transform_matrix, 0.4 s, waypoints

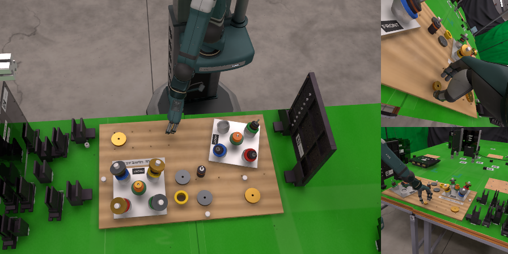R 403 -230 44, -5 -17 -98, 93 -37 1, 41, tips 15 19 124, 22 75 125, 4 75 125. Base. Camera 1157 -405 1448, -46 15 -88, 22 97 6
matrix: 0.368 0.928 -0.051 0.403 0.914 -0.371 -0.166 -0.230 -0.173 0.014 -0.985 0.044; gripper: 0.041; thumb: 0.015 0.019 0.124; index: 0.022 0.075 0.125; middle: 0.004 0.075 0.125
base: 0.000 0.000 0.000

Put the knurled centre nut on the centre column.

matrix: 0.367 0.929 -0.050 0.403 0.914 -0.370 -0.166 -0.230 -0.173 0.015 -0.985 0.028; gripper: 0.032; thumb: 0.015 0.026 0.124; index: 0.021 0.071 0.125; middle: 0.004 0.072 0.125
